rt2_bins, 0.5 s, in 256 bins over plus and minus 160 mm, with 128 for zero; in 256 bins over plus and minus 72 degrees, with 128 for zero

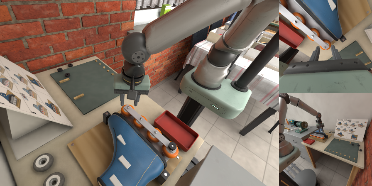R 505 -125 147, -6 -6 -100, 76 -65 -1, 39. Base. Camera 761 102 526, -59 -43 -69, -69 71 14

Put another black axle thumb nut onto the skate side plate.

0 138 35 125 124 131 155 164 128 128 128
